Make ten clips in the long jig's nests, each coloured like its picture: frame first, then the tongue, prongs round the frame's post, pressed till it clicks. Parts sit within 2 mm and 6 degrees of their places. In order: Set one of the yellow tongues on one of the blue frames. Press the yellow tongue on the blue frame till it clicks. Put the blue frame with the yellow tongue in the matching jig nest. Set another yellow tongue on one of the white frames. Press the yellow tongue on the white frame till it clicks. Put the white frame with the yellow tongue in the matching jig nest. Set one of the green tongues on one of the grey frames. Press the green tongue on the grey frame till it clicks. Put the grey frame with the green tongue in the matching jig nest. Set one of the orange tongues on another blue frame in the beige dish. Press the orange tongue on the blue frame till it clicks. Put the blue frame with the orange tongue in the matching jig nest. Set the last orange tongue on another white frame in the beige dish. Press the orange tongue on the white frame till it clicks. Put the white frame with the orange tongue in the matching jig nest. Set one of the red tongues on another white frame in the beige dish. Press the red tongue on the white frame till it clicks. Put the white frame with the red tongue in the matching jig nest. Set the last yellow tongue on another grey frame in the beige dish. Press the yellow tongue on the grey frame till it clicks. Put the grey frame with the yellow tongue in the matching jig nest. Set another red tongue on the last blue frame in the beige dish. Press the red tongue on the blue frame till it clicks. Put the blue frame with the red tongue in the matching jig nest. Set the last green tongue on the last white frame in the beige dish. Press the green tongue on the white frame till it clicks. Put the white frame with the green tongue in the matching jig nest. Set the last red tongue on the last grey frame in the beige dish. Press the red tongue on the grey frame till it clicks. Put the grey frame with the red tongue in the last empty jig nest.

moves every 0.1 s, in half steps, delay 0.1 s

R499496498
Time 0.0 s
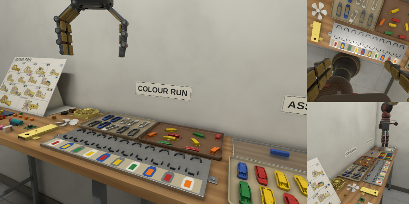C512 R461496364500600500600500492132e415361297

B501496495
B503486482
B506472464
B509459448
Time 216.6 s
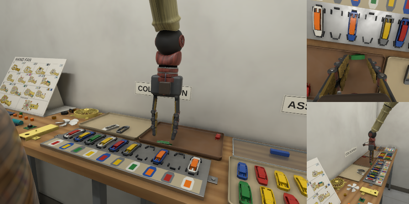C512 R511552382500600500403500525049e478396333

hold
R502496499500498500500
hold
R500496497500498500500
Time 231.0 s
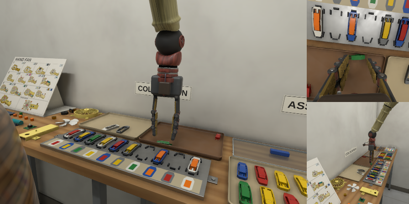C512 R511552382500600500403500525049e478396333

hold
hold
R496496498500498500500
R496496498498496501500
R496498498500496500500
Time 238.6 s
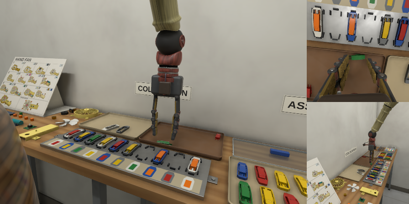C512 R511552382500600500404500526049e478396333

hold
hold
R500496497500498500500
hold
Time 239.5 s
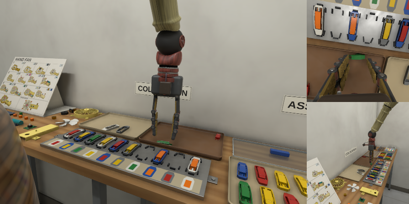C512 R511552382500600500403500523049e478396333

R498498497500506500500
R499496498500506500500
hold
hold
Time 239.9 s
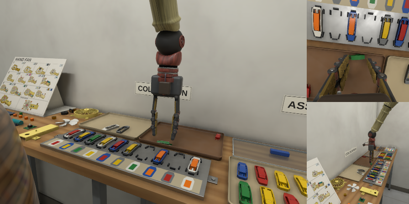C512 R511552382500600500403500526049e478396333

hold
R500498497
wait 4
R499496498502502499500
hold
hold
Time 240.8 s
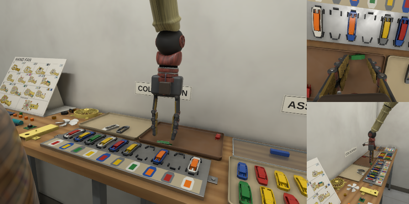C512 R511552382500600500404500527049e478396333

R498498497
hold
hold
hold
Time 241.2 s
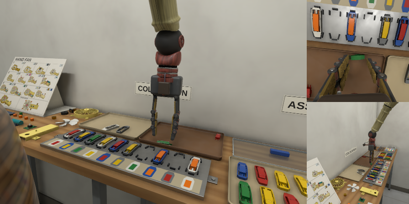C512 R511552382500600500404500527049e478396333

R500496497500496500500
R500496497500492500500
hold
hold
hold
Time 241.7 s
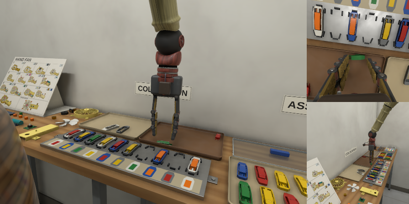C512 R511552382500600500403500524049e478396332

hold
hold
R500496500
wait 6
R499498496
hold
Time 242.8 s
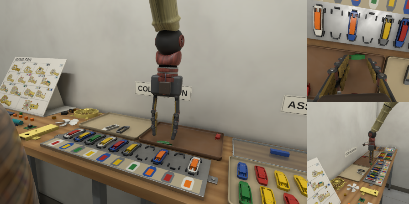C512 R511552382500600500403500524049e478396333

hold
hold
R500496500500502500500
R498496501
hold
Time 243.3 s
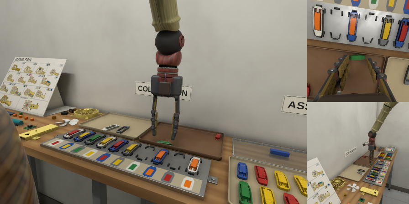C512 R511552382500600500403500524049e478396333

hold
hold
R500498497
R502498496
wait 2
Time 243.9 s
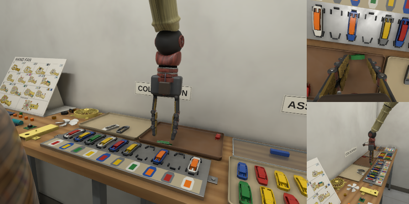C512 R511552382500600500403500524049e478396333

hold
R499496498
R497496500500502500500
hold
hold
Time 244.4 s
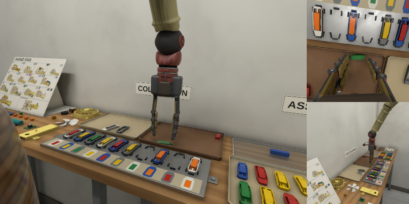C512 R511552382500600500403500525049e478396333

hold
R500496497501496502500
R500496497501492502500
R500496497500494500500
hold
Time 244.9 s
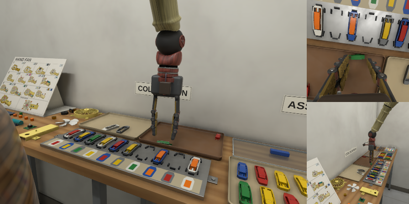C512 R511552382499600500403499523049e478396332

hold
R499498498500504500500
R499498498500508500500
hold
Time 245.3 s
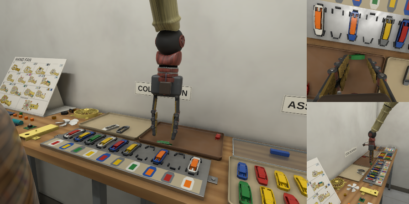C512 R511552382500600500403500523049e478396333

hold
R500496497500502500500
hold
hold
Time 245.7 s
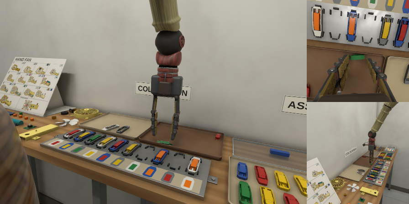C512 R511552382500600500403500526049e478396333

hold
hold
R499496498500498500500
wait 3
R499498498500498500500
hold
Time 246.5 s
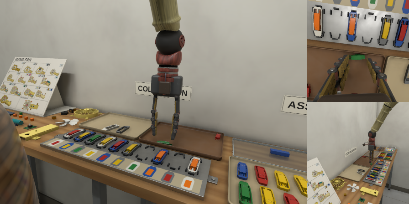C512 R511552382500600500403500525048e478396333

R499498498500498500500
hold
hold
R500496497
R500496497502502499500
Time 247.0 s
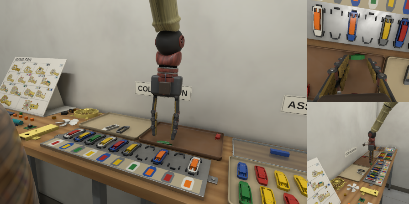C512 R511552382500600500403500524049e478397333

hold
hold
hold
R499498498500504500500
R499496498500506500500
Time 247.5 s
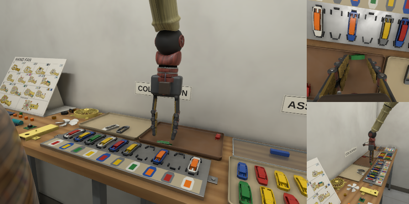C512 R511552382500600500403500525049e478396333

hold
hold
R500498497
hold
hold
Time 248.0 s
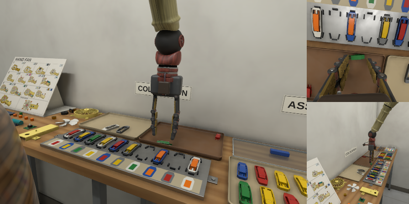C512 R511552382500600500404500527049e478396333

hold
R499496498500498500500
R497496500500494500500
hold
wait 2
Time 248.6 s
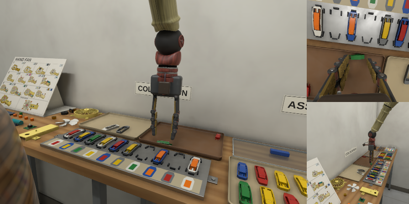C512 R511552382500600500403500525049e478396333

R500498497
hold
hold
R500496497
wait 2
R500496497500502500500
R502496499500504500500
hold
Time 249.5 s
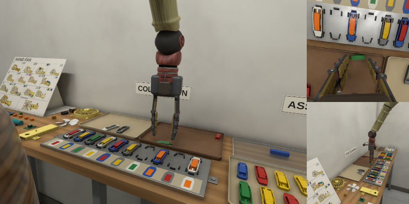C512 R511552382500600500403500526049e478396333

R499498498
hold
hold
R499496498501496502500
R499496498501492502500
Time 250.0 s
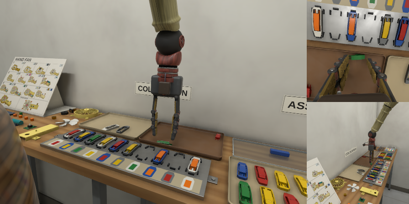C512 R511552382500600500403500526049e478396333

R499496498500492500500
hold
hold
hold
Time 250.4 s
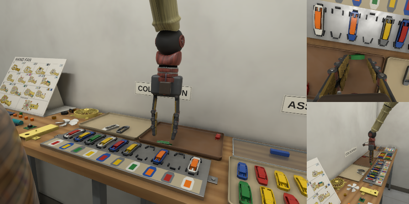C512 R511552382500600500402500522049e478396333

R499498498500502500500
R499498498500504500500
hold
hold
R500496497
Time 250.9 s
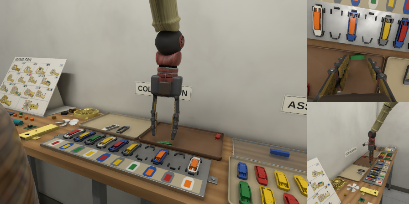C512 R511552382500600500403500524049e478396333

hold
hold
hold
R500496497
R502496499500502500500
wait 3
R498498497502502499500
R498498497502504499500
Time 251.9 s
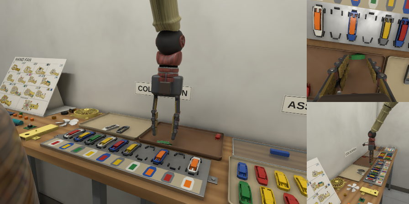C512 R511552382500600500403500525049e478396333

R498496497500504500500
hold
hold
R500498497
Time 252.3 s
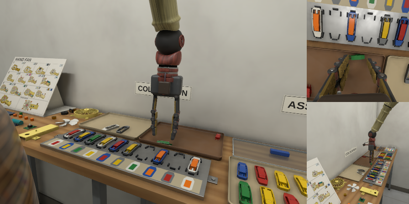C512 R511552382500600500404500527049e478396333

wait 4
R500498500500498500500
R500498500500496500500
hold
R499496498
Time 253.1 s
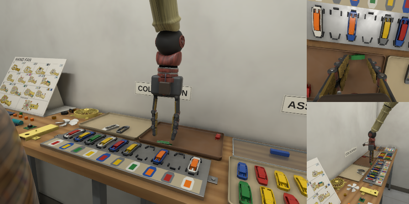C512 R511552382500600500403500525049e478397333

hold
hold
R499496498500504500500
R500496497500508500500
R500496497500508500500
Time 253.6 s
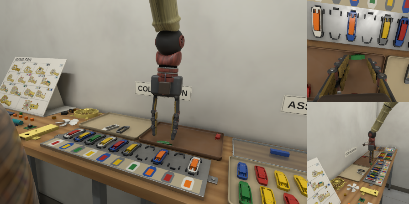C512 R511552382500600500404500527049e478396333

hold
hold
R499498498502494499500
R499498498502488499500
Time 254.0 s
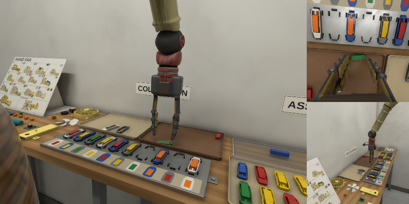C512 R511552382500600500404500528049e478396333

R498496497500490500500
R499496498
hold
hold
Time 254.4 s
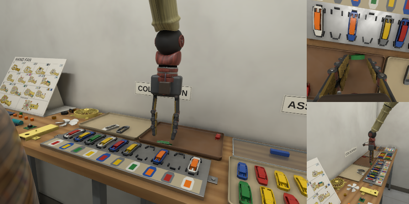C512 R511552382500600500403500524048e478396333

R499496498501502502500
R499496498501504502500
hold
hold
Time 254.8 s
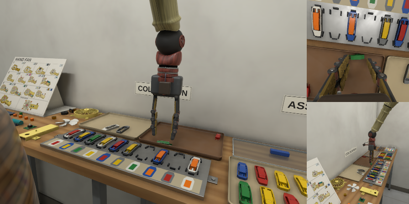C512 R511552382499600500403499525049e478396332

hold
R500498497
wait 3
R500496497499502498500
hold
R500496500500502500500
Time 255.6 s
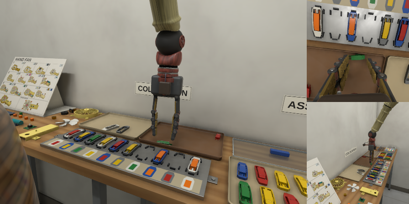C512 R511552382500600500403500526049e478396333

hold
hold
hold
R498496497502502499500
hold
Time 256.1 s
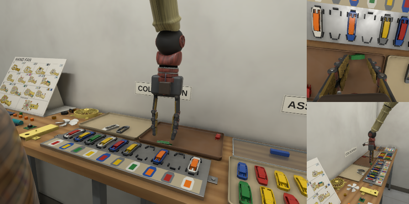C512 R511552382500600500404500527049e478396332

hold
hold
R500498500500498500500
R502498499498494501500
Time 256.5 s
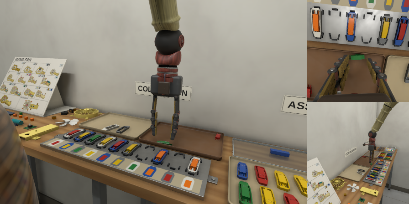C512 R511552382500600501404500527049e478396332

hold
R500496497500498500500
hold
hold
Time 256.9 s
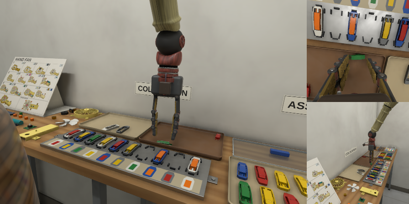C512 R511552382500600500403500525049e478396333

R499498498500504500500
R499498498500506500500
hold
R499496498
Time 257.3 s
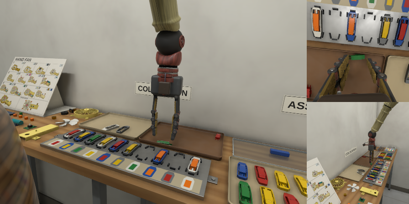C512 R511552382500600500404500527049e478396333

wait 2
R499496498500498500500
R499496498500496500500
hold
R500498497
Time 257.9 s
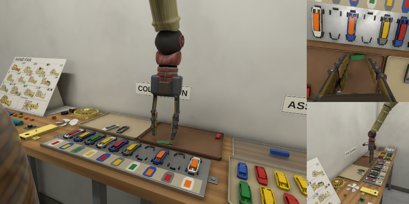C512 R511552382500600500403500526049e478396333

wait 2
R500496497500502500500
hold
R500496497502502499500
hold
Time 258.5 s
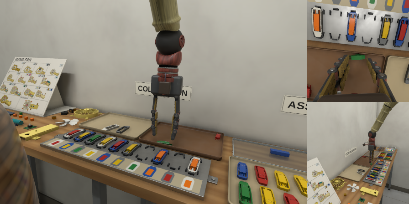C512 R511552382500600500404500527049e478396332

hold
hold
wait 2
R499496498500502500500
hold
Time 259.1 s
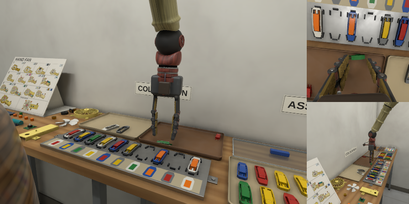C512 R511552382500600500404500527049e478396332

hold
R499498498
hold
hold
R499496498500496500500
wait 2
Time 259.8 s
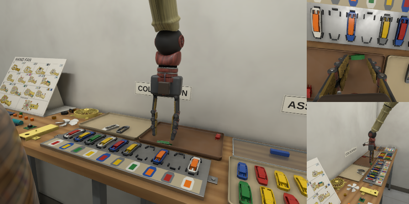C512 R511552382500600500404500527049e478396333

R500498497500498500500
hold
hold
R500496500
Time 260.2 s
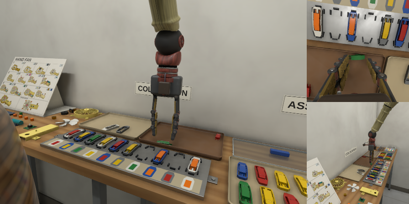C512 R511552382500600500403500525049e478396333

R500496500500502500500
hold
hold
hold
R500496497501502502500
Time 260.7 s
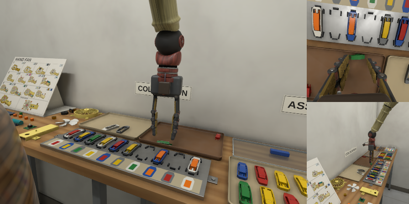C512 R511552382500600500403500526049e478396333

hold
hold
hold
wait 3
R498496497499498498500
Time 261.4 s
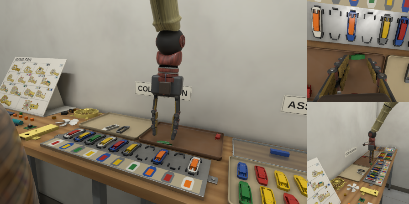C512 R511552382500600500404499527049e478396332

hold
R499498498500498500500
hold
hold
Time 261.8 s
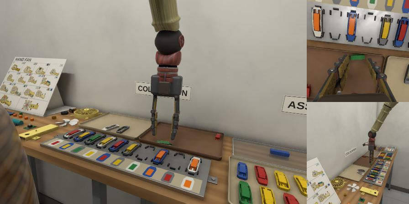C512 R511552382500600500403500526049e478396333

hold
R499496498500502500500
hold
hold
R500496497
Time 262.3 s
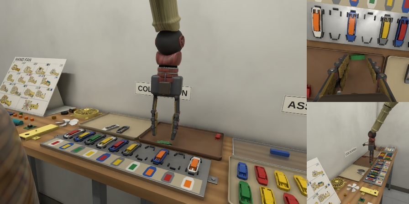C512 R511552382500600500404500526049e478396333

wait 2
R499498498500504500500
R499498498500506500500
hold
R499496498
